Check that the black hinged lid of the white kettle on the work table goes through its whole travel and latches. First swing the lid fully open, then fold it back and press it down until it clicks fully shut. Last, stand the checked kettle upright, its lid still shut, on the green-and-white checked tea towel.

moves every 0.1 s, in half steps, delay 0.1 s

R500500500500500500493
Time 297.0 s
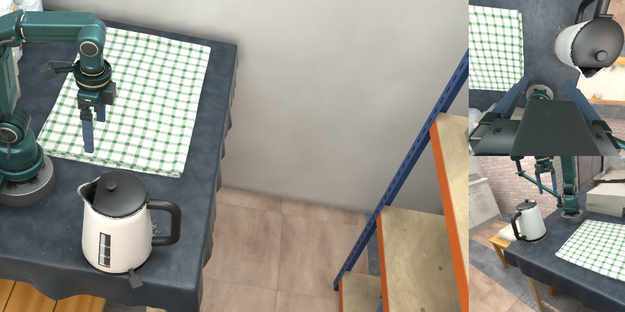C548 R460722453500600500490500401080

R506500487500498496500
R512498465500498488487
R526498434500496477500
R537496401498494466490
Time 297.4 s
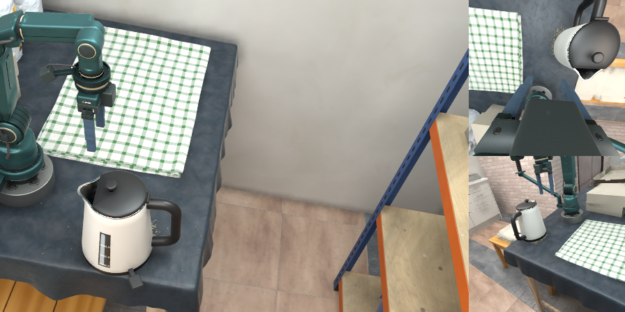C548 R461722449505600500491501400060

R546494383497492458500
R545492377496490457496
R539492390495492462500
R530492413494494471500
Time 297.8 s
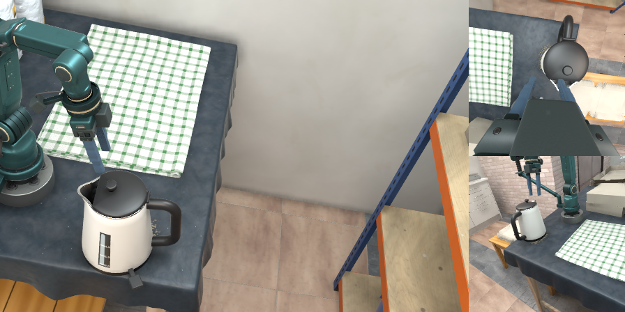C548 R467721434523597501495502400046

R519494442495496481500
R511496467497498489500
R505498484
hold
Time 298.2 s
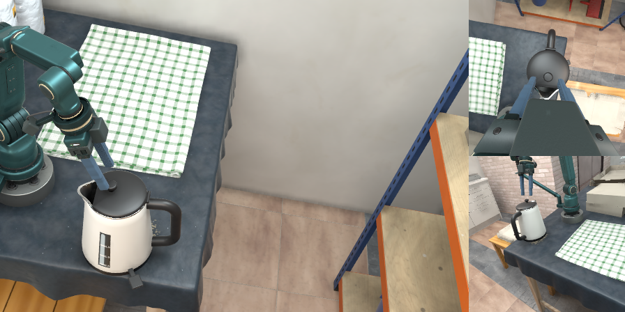C548 R470720425534594500497501400046

hold
hold
R504510498498500499497
R508522498498500499496
R513536498498500499495
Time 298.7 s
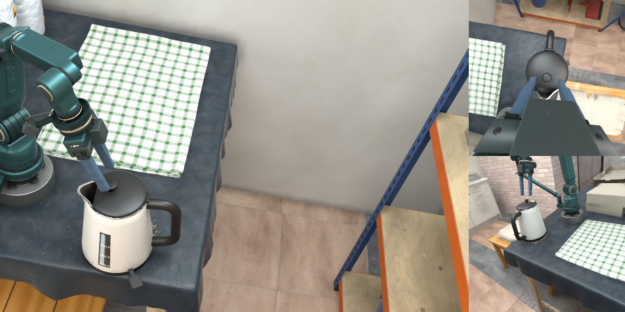C548 R471721424534594499497500400042

R515544498
R515540498
R513532498
R507520500
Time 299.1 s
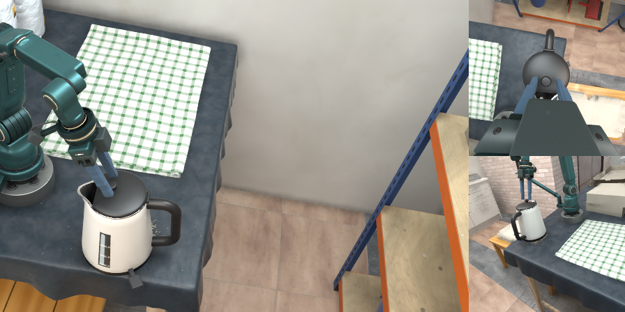C548 R473726424534594499497500400038

hold
R500504500500500500497
R500500500500500500496
R500500500500500500496
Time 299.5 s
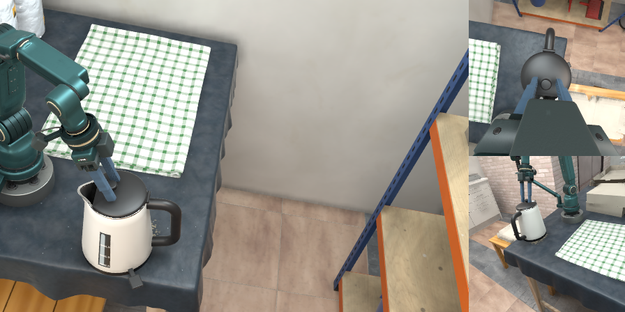C548 R474729424534594499497500400034

hold
R500500500500500500496
hold
R500500500500500500496
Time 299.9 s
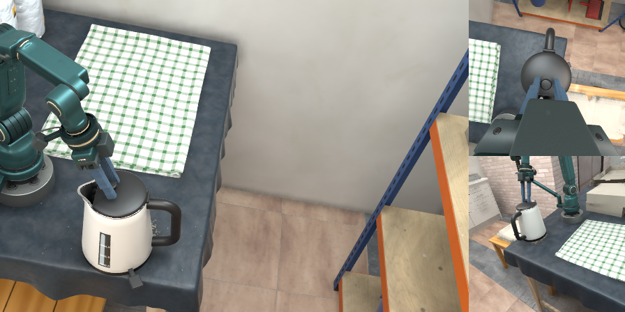C548 R474729424534594499497500400027

hold
R501500498500502500496
hold
R501500498500502500496
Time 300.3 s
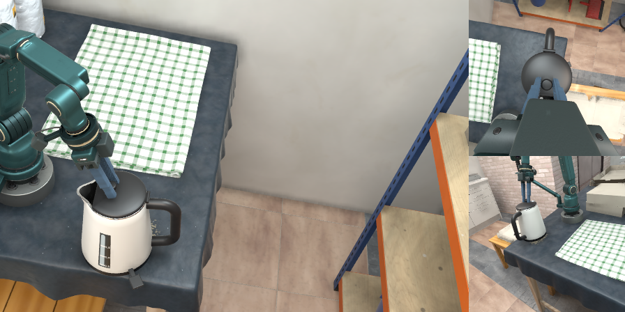C548 R473729424534594499497500400024

hold
hold
R503496499
R504490498
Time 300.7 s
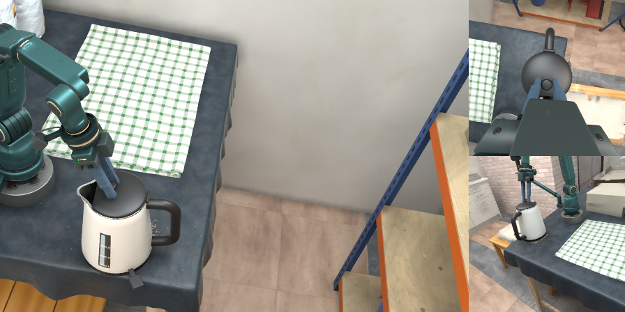C548 R473729424534594499497500400023

R508482498
R513470498
R522462499
R532454498
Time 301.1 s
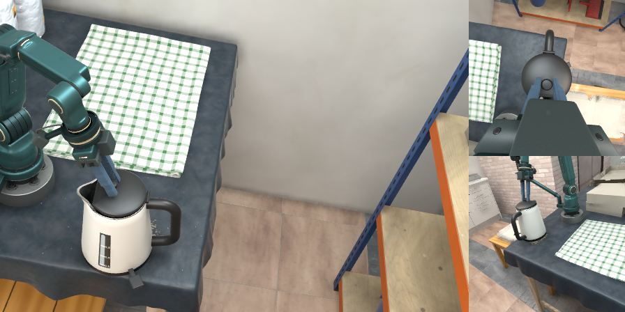C548 R474727424534594499497500400023

R543452498
R553452497500498500500
R560458497
R565466497
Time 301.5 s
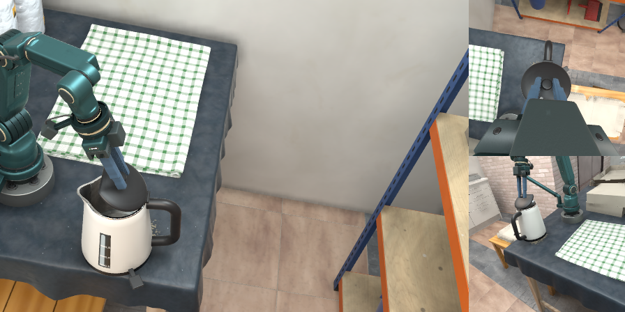C548 R480719424533594499497500400024

R565476497498500499500
R563486496
R554492496
R544498497500500500500
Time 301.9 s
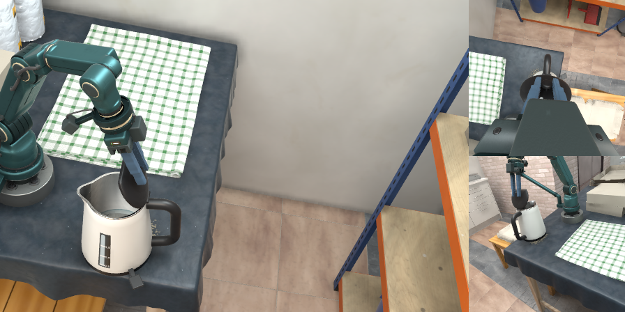C548 R490715424533594499497500400024

R532500498
R523502497
hold
hold
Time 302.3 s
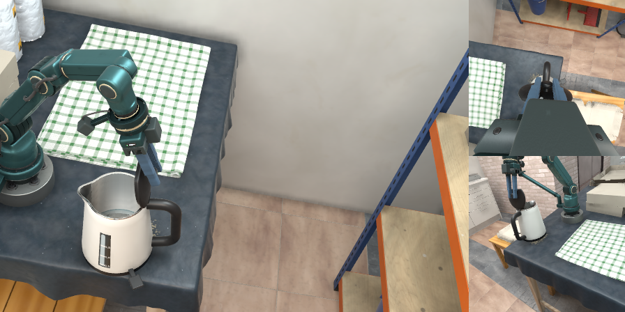C548 R495715423533594499497500400023

hold
R503500499
hold
hold
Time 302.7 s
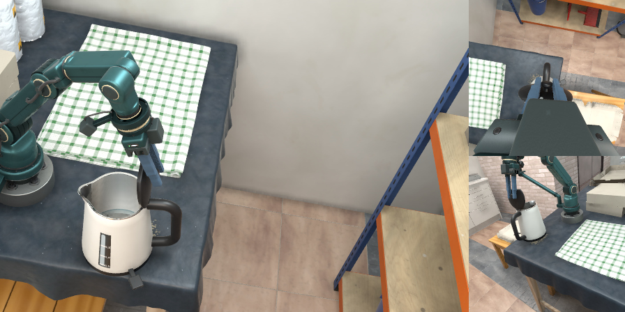C548 R495715423533594499497500400023

R496498500
R486498501
R469498500
R453500500
